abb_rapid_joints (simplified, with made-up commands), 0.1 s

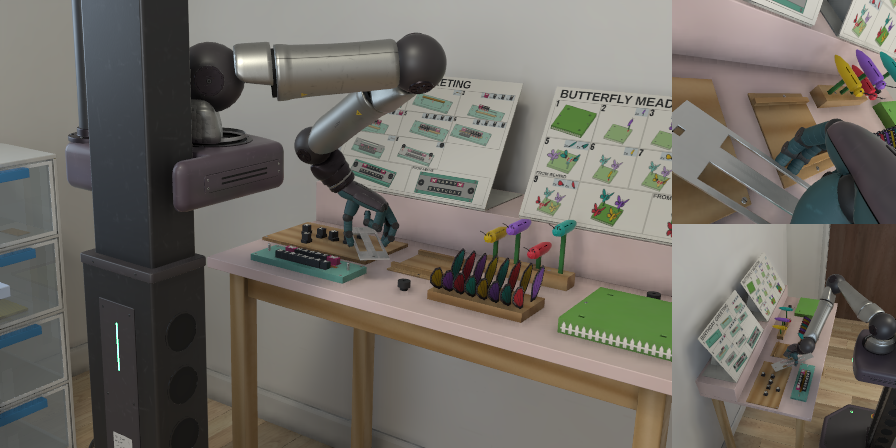R joints 47 86 55 118 43 -82 -46, 471 -48 57, 2 -2 -100, 68 -74 3, 55, tips 16 10 125, 23 80 125, 6 80 125, -10 42 56, -22 41 51. Torso joints 769. Base. Camera -1005 -1055 589, 77 57 -27, 60 -80 2
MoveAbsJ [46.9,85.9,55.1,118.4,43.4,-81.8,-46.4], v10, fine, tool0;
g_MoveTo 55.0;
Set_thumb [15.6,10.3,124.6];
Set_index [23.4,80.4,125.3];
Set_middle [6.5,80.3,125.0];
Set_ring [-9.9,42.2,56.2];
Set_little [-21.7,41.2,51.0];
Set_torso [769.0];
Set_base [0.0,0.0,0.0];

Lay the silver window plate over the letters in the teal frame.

MoveAbsJ [47.1,85.7,52.0,123.6,36.2,-78.5,-49.2], v300, fine, tool0;
g_MoveTo 40.1;
Set_thumb [15.8,19.2,124.0];
Set_index [22.9,76.0,124.8];
Set_middle [6.3,75.9,124.4];
Set_ring [-10.4,41.7,56.8];
Set_little [-21.0,40.4,51.7];
Set_torso [771.5];
Set_base [-0.1,-0.2,0.0];
